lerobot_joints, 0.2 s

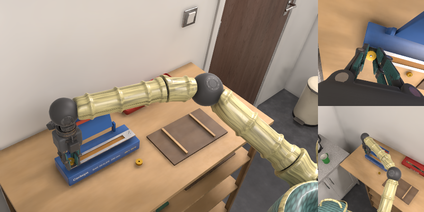R joints 115 2 75 63 -62 -89 -104, 831 185 102, 1 0 -100, -31 -95 0, 23. Torso joints 463. Base. Camera 249 664 1054, 35 -64 -68, -83 -55 9
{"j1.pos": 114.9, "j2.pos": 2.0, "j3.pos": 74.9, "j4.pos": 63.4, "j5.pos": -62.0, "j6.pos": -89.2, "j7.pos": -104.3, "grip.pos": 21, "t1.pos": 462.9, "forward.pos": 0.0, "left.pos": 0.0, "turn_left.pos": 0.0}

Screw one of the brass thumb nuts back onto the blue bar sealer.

{"j1.pos": 116.2, "j2.pos": 1.5, "j3.pos": 72.7, "j4.pos": 63.3, "j5.pos": -59.7, "j6.pos": -88.1, "j7.pos": -83.4, "grip.pos": 14, "t1.pos": 462.2, "forward.pos": 0.2, "left.pos": 0.0, "turn_left.pos": 0.0}
